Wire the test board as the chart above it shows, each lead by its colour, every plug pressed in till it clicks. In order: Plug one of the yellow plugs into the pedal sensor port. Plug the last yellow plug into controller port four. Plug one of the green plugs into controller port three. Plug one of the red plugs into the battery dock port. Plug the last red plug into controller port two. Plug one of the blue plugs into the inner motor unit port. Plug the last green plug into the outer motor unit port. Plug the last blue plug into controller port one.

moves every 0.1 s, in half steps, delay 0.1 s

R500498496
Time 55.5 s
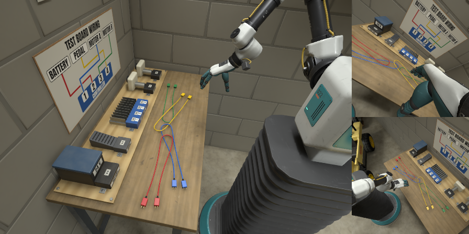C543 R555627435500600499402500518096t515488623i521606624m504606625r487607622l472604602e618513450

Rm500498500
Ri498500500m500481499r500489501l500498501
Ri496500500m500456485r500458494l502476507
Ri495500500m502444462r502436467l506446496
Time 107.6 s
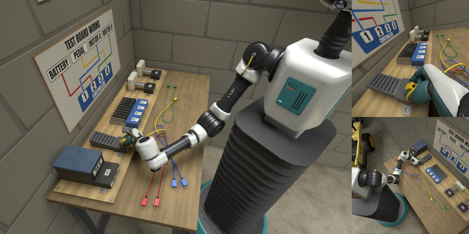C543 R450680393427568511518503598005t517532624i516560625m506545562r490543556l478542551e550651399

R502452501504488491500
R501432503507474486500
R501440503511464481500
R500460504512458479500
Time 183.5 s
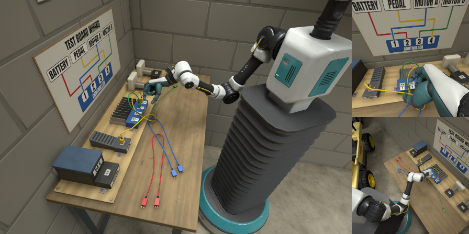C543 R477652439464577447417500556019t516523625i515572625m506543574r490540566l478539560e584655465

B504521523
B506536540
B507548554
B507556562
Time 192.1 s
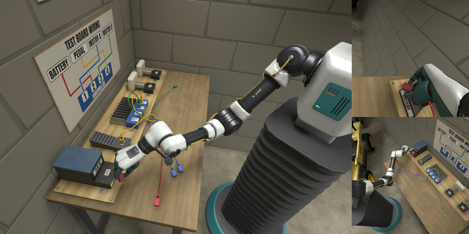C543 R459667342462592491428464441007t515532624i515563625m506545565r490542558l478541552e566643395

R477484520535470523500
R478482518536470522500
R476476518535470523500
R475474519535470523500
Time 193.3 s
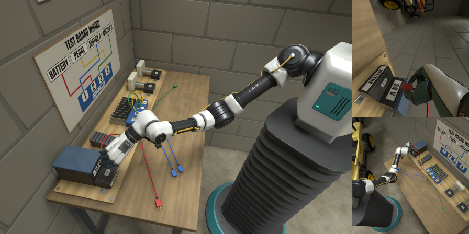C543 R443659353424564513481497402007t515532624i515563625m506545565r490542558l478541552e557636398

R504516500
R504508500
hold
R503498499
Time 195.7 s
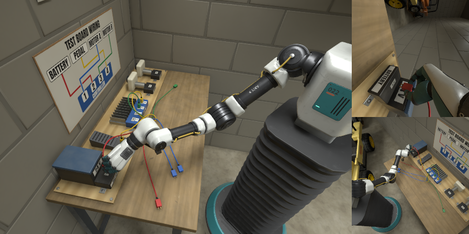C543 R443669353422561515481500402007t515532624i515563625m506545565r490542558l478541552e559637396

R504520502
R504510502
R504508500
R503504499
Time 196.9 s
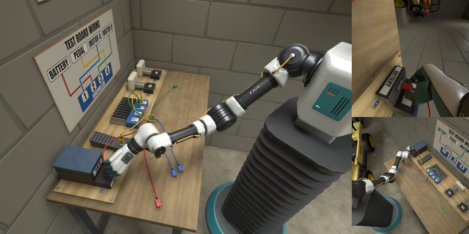C543 R443674353421560515481500402007t515532624i515563625m506545565r490542558l478541552e559637395

R508500497
R504502497t501507498i501492498m500500499
R499504497498502499500t501509498i502491498l500500499
R499506502t501510497i502489497r500500499
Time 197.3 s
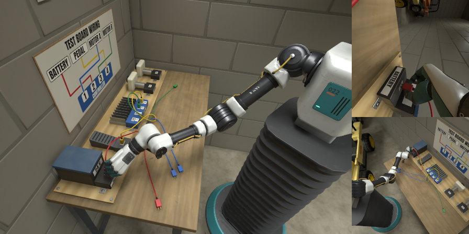C543 R443674353421559515481499402007t515532624i515563625m506545564r490543557l478541552e559637395

R501506503496500500500t502512496i502488496m500500499
Rt503513496i502486496r500501499
Rt503514496
Ri502486496
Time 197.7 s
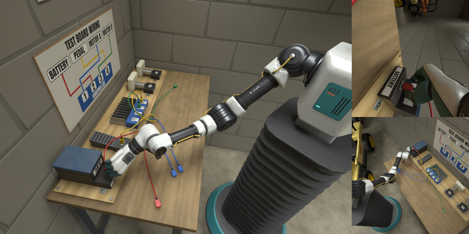C543 R443675353421559514481497402006t515533624i515563625m506545563r490543556l478541551e559637396

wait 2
R504504502t504524491i504476490
R504506502t506536482i507465481m500500501r500499500
R503508504500492500500t506537481i508463480
R502510505498488499500t506538481i508463480m500500499
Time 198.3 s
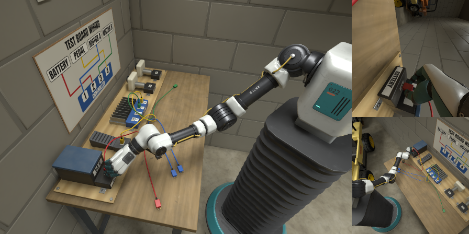C543 R443675353421559513481497402005t515534624i515562625m507545563r490543556l478541551e559637396

R504512506498504499500m500500499r500501500
R505516503498520499500
R505518503498508499500
R503520508499486497500
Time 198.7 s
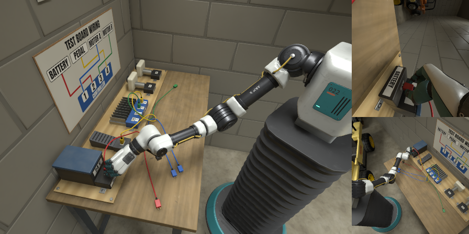C543 R443676353420559514478494402004t513535624i515563625m507545563r490543556l478541551e560638396

R502522510499494497500
R503524508496514498500
R506528507497510496500t508535482i508461479r500500499
R503524512499490497500
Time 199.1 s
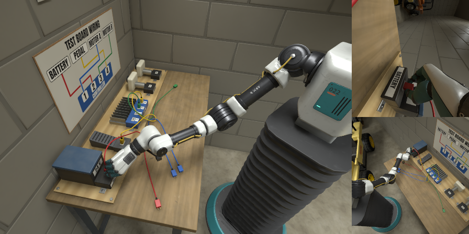C543 R443677354420559513478491403003t513536623i515564625m507545563r490543556l478541551e560638396

R502524514501490498500
R501524512501502498500t507535481
R502518505504506497500
R502512501507502494500
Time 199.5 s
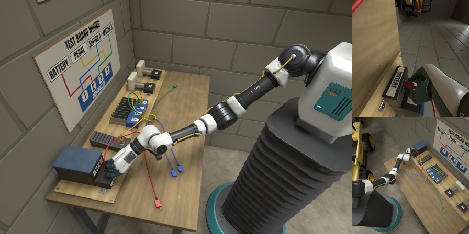C543 R443677354419558510481490402002t512539622i515566625m507545563r490543556l478541551e560638398

hold
R501512503
R501512503
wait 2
R501504503t504520492i504475492
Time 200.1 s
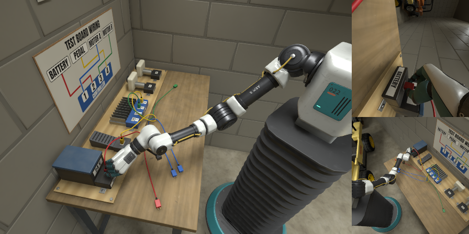C543 R443677354420559511481492402002t512538623i515566625m507545563r490543556l478541551e560638398

R501498503t500502500i500498500
R501496503t500498500i500502500
R504494502t500497500i500504500
R520482500t500488500i500507499m500499502r500499502l500500501
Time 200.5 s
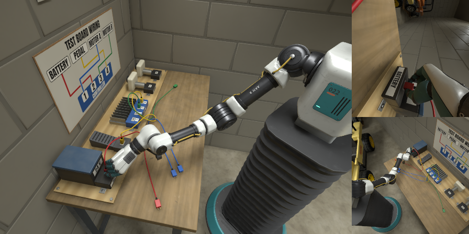C543 R443677354421560511481493402006t512536623i514569626m507545563r490543556l478541551e560638398

R543466494t502486501i501507500m500499506r500498504l500499503
R575456482497500496500t502489501i501504500m500500507r500497505
R600456472493500492500t502495501i500498500m500500506r500498506l501498506
R613472467485502484500i500496500m500500506r500500504l501500503
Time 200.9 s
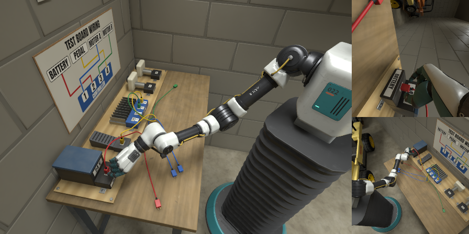C543 R451672353421561511481493402021t514524624i515575625m507544568r490541559l478541553e566643402

R618488465478506476500r500500504l500500503
R619496468474510470500i500498500l500500502
R618496470472512465500r500500502l500499503
R614494474470514461500m500500501l501499502
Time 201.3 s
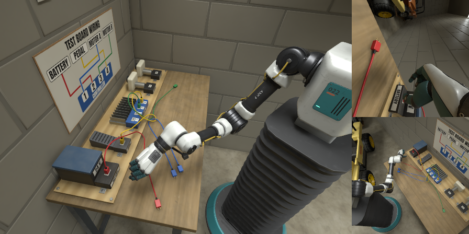C543 R477669346433574504474482405020t515523624i515571625m507544573r490540565l478540558e582653406

R609492476469516459500r500500501
R595492476470518457500
R582490472468520456500
R560490466470520455500
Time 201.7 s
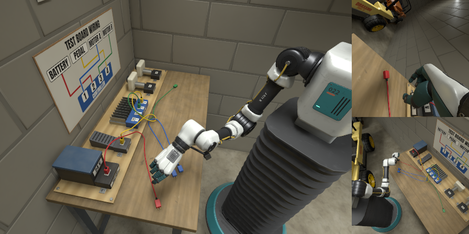C543 R498669341456590493457472414020t515523624i515571625m507543574r490540566l479539560e592657405

R542492462472518456500
R519492451472518456500
R501494443473518454500
R479488432473518454500
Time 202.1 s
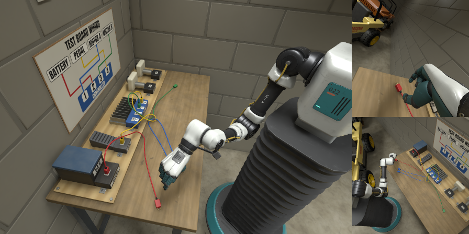C543 R506668332483596478438472427020t515523624i515571625m507543574r490540566l479539560e590656399

R464484427475518455500
R456480428475518455500
R464478432474518457500
R488476441474520457500
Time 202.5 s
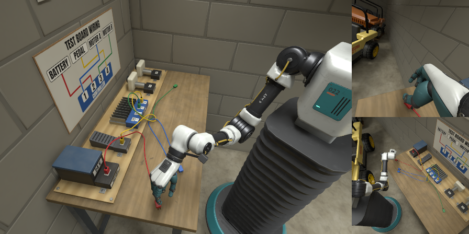C543 R500666318510592462423484439020t515523624i515571625m507544574r490540566l479539560e577648390

R512478451474520457500
R534484465480518464500
R539490479485514475500
R529496490491508487500
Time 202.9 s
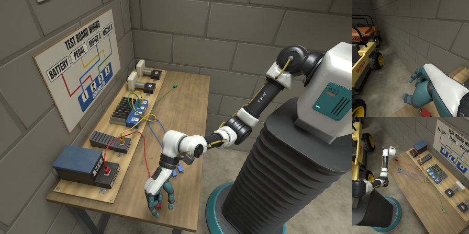C543 R501662309527580447414496450020t515523624i515571625m507544574r490540566l479539560e576647386

R514498498
hold
hold
hold
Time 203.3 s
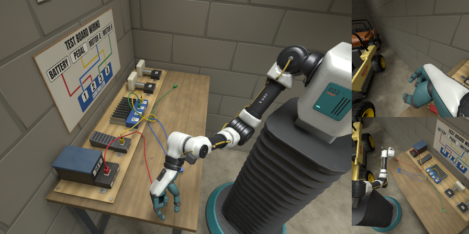C543 R505662307530576443412500453020t515523624i515571625m507544574r490540566l479539560e578648387

hold
B500500499
B497497489
B492492472
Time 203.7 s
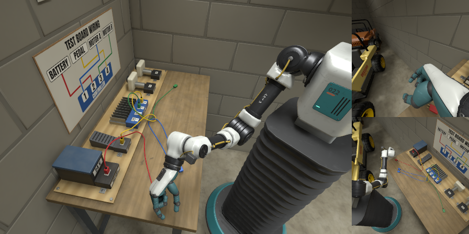C543 R505662308530577443412500453020t515523624i515571625m507544574r490540566l479539560e578648387

B488487455
R502494510500500500500 B485485447
R502496505 B485485449
B489488460
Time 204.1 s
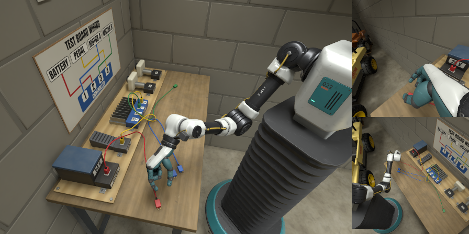C543 R498662335522577440406500465020t515523624i515571625m507544574r490540566l479539560e580648401

B495493478
hold
hold
hold
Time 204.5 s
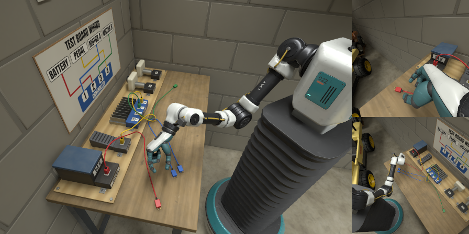C543 R496662347519577439404500471020t515523624i515571625m507544574r490540566l479539560e583648410

hold
hold
hold
hold
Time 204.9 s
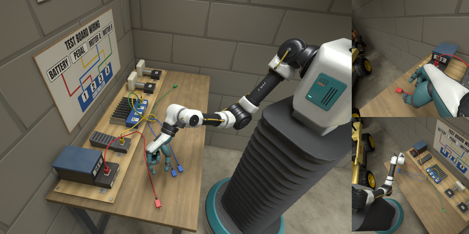C543 R495662346519577439404500470020t515523624i515571625m507544574r490540566l479539560e582648410

hold
hold
hold
R500500491499498502500
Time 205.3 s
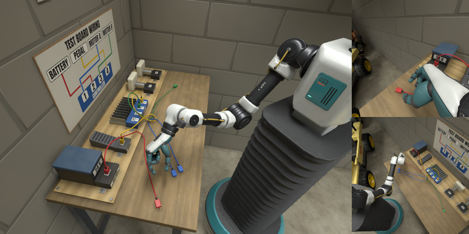C543 R495662346519577439404500470020t515523624i515571625m507544574r490540566l479539560e582648410

R496510485
R499544484
R504578486
R508584484501500498500
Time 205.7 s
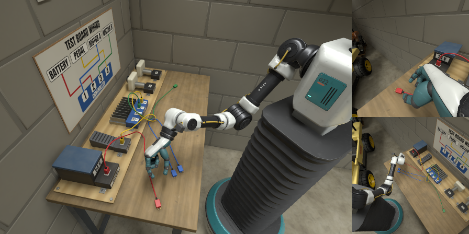C543 R495668344519577439405499469020t515523624i515571625m507544574r490540566l479539560e582648408

R505560480
R501534479
R501520483
R502508487
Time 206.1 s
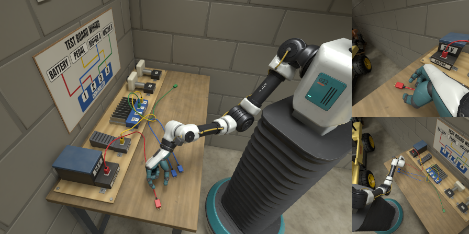C543 R495680340520577439405500469020t515523624i515571625m507544574r490540566l479539560e584648406

R501502494
R501498498
hold
hold
hold
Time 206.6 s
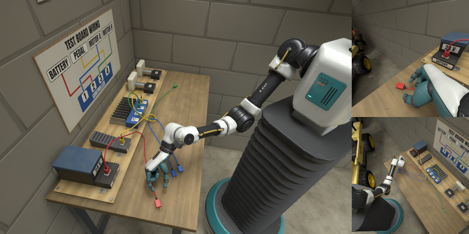C543 R495681339520577439405500470020t515523624i515571625m507544574r490540566l479539560e584648405

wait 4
R502498501
hold
hold
hold
R500500491t500504499i500496499
R496506485t501511498i501489498m500500498r500500498l500500498
R495510478t501505499i501495499m499500500r499500500l500500499
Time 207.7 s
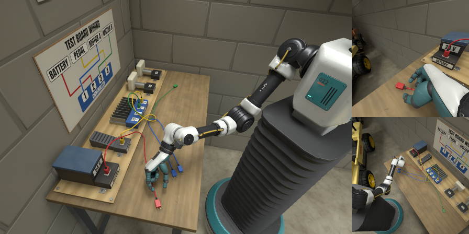C543 R494682338520577439405500470017t515524624i515569625m507544574r490540566l479539560e583647405

R494514475t501511498i501489498m500500498r500500498l500501498
R498524466t500495501i499505501m500500501r500500501l500500501
R504534460500498500500m500500501
R507530466
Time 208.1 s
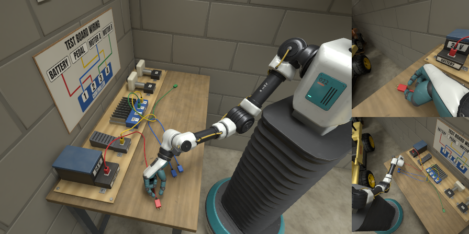C543 R493687332520577439405500469011t515528624i515566625m506543574r490540565l479539559e581644399

R506518478
R505508489
R504504495
R503502499
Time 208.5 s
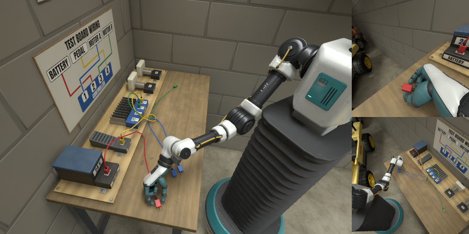C543 R494690329520577439405500469016t515525624i515568625m506543574r490540566l479539559e580643397

R503500499
hold
hold
Rt500504500i500496500
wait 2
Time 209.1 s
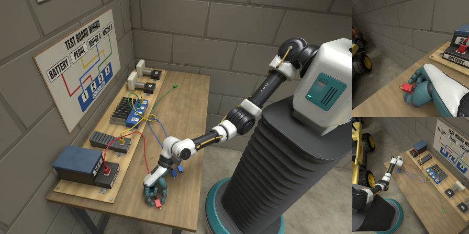C543 R494691329520577439405500469014t516526624i515567625m506543574r490540566l479539559e580643397

Rt499504500i500496500
Ri500496500
Rt499503500i500496500
Rt499504500i500495500
Rt500503499i501496499
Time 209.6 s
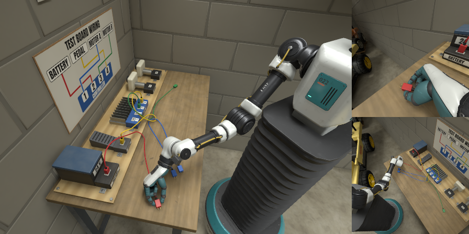C543 R494691329520577439405500469008t516530624i515563626m506543574r490540566l479539559e580643397

Rt500509497i501491497m500500498r500500498l500500498
Rt501515495i502486494m500500497r500500497l501500497
Rt501513496i502488496
Rt500507498i501494498m500500497r500500497l501501497
Ri501495499m500500497r500500497
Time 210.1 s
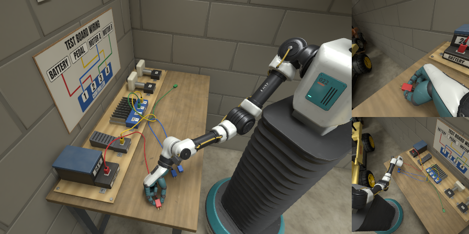C543 R494691329520577439405500469006t516531624i516561625m506544572r490540563l479539557e580643397

Rt499505499i500495499m500500497l500500498
Rm500500497r500500497l500500498
R502494501t500507498i501493498m500500497l500501498
R500474504501500503500i501494498m500500497r500501498
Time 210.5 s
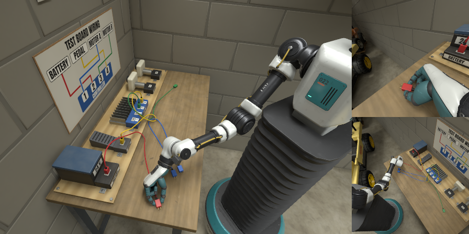C543 R494691329520577439405500469007t515531624i515562625m506544568r490540560l479540554e580643397

R493452514503496508500t501506498i501495498m500500497l500501499
R478432543508488519500m500501498l500501499
R465428574515482529500r499501499
R460426594519478535500
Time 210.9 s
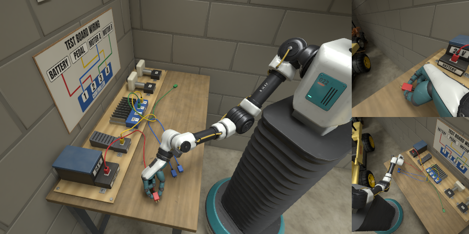C543 R491682334516581443407493464007t516531624i516562625m507544565r490541558l478541552e580644399

R465432598520478538500
R469434598520476538500
R473438598522476537500
R478440598522478537500
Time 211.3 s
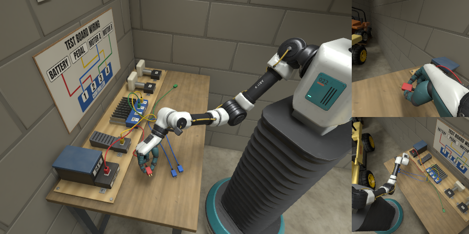C543 R482669355502590456418476448007t516531624i516562625m507545564r490542558l478542552e577645412

R483446601522478537500
R487450602524478538500
R488454605527478537500
R488466605528480535500
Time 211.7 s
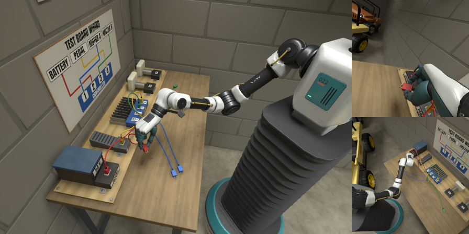C543 R478660376483594470434467432007t516531624i516562625m507545564r490542558l478542552e574644429

R487476607526480534500
R486486609528480535500
R484492610528482535500
R479500610530484534500
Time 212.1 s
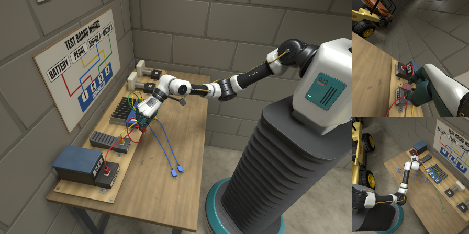C543 R474656398463592485453467418007t516531624i516562625m507545564r490542558l478542552e574640449

R476502612533484533500
R473504609533484533500
R471502608533486533500
R473502604533486533500
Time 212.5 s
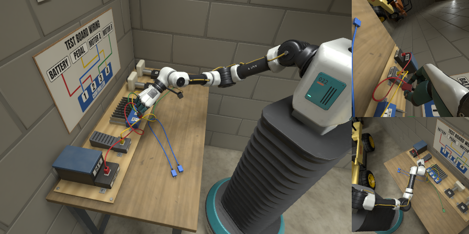C543 R468657421443582498469477408007t516531624i516562625m507545564r490542558l478542552e576632467

R473500600534488531500
R477502586531490528500
R481506568526492524500
R491518542517494515500
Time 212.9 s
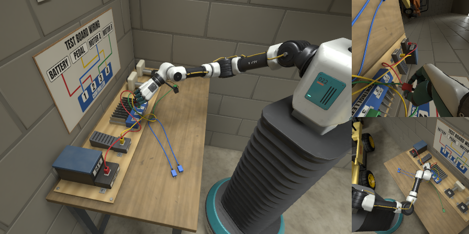C543 R461657441427568510480493402007t516531624i516562625m507545564r490542558l478542552e577624477

R497526521510498507500
R500528504
R501520498
R504512497
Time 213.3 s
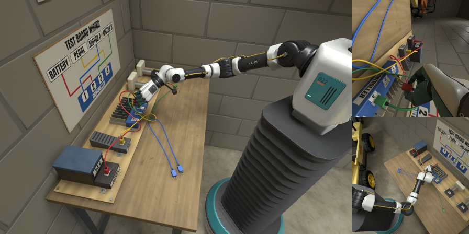C543 R460663445424564513482498402007t516531624i516562625m507545564r490542558l478542552e578625476

R504506497
hold
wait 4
R502494496
hold
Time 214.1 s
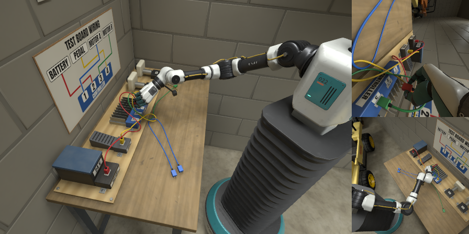C543 R460664445424564513482498402007t516531624i516562625m507545564r490542558l478542552e578626476

hold
hold
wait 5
R504508500500498504500
R504518502501498507500
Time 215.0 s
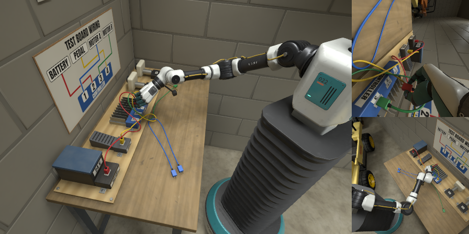C543 R460664445424563513482498402007t516531624i516562625m507545564r490542558l478542552e578626476

R504530502502498510500
R504530500503500508500
R505528498502500505500
R504520497
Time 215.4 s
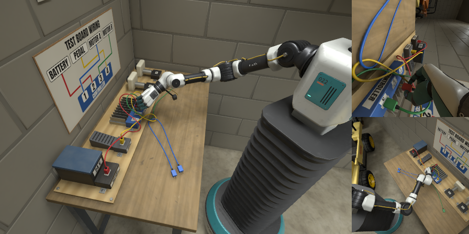C543 R460670445420559513483498402007t516531624i516562625m507545564r490542558l478542552e580628475

R502514496
R501508498
R503502499
R503502499
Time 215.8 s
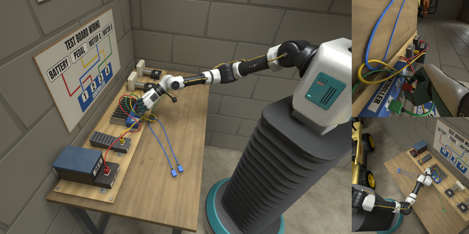C543 R460673445420558513483498402007t516531624i516562625m507545564r490542558l478542552e580630473

R502500496
R501500494
R500498496
R500498500
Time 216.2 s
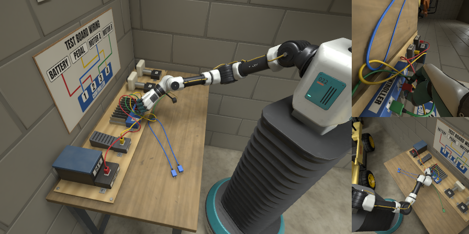C543 R460674445420558513483498402007t516531624i516562625m507545564r490542558l478542552e579630472

R503498504
R505500503
R509500500498500499500
R508500497t500506499i501493498r500501500
